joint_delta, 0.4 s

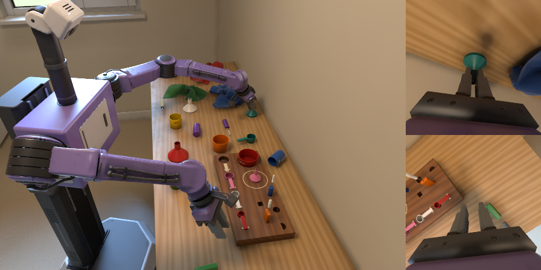R joints 145 32 24 98 102 53 34, 606 -276 134, 41 -5 -91, -16 -99 -2, 26. L joints 93 55 79 63 -87 -74 73, 675 520 46, 40 31 -86, -62 79 0, 14. Torso joints 693. Base. Camera 634 -765 844, -13 78 -61, 99 16 0

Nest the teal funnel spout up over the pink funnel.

R502501499502500500500500 L533509504549519469486486 B500500500
